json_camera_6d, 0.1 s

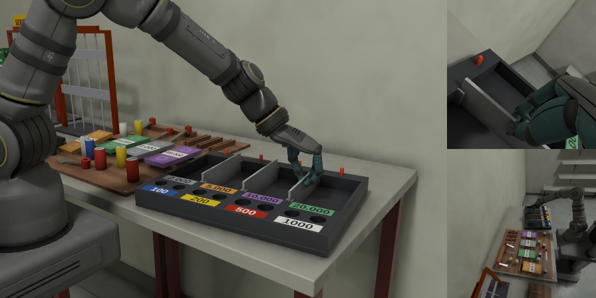R 154 56 773, 11 90 42, 88 11 -45, 0, tips 12 35 104, 17 45 105, 4 45 105. Base. Camera 324, -1 -96 -29
{"arm": {"position": [0.154, 0.056, 0.773], "rotation": [0.454, -0.424, 0.784, 0.885, 0.108, -0.454], "gripper": 0.000, "thumb": [0.012, 0.035, 0.104], "index": [0.017, 0.045, 0.105], "middle": [0.004, 0.045, 0.105]}, "base": [0.000, 0.000, 0.000]}

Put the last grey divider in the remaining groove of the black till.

{"arm": {"position": [0.153, 0.065, 0.776], "rotation": [0.455, -0.422, 0.784, 0.884, 0.112, -0.453], "gripper": 0.000, "thumb": [0.016, 0.062, 0.090], "index": [0.016, 0.026, 0.095], "middle": [0.004, 0.037, 0.100]}, "base": [0.000, 0.000, 0.000]}
